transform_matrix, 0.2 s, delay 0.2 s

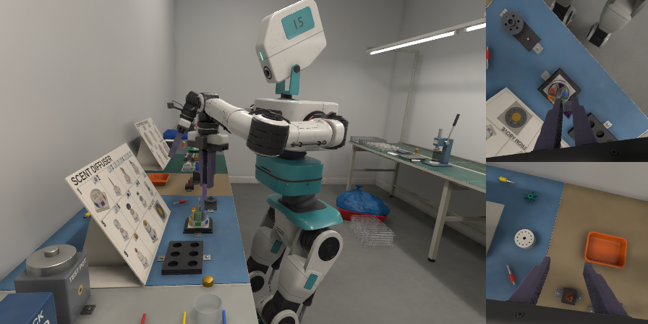R 439 -328 179, 37 -9 -92, -22 -97 0, 60. L 392 72 160, 0 0 -100, -61 79 0, 16. Base. Camera 641 918 449, -39 -89 -24, -92 39 5
right matrix: 0.901 -0.223 0.372 0.439 -0.206 -0.975 -0.087 -0.328 0.382 0.002 -0.924 0.179; gripper: 0.060
left matrix: -0.791 -0.612 0.004 0.392 -0.612 0.791 0.002 0.072 -0.004 -0.001 -1.000 0.160; gripper: 0.016
base: 0.000 0.000 0.000

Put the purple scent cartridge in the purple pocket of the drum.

right matrix: 0.901 -0.223 0.372 0.439 -0.205 -0.975 -0.087 -0.328 0.382 0.002 -0.924 0.179
left matrix: -0.976 -0.216 -0.001 0.379 -0.216 0.976 0.002 0.050 0.001 0.002 -1.000 0.128; gripper: 0.000
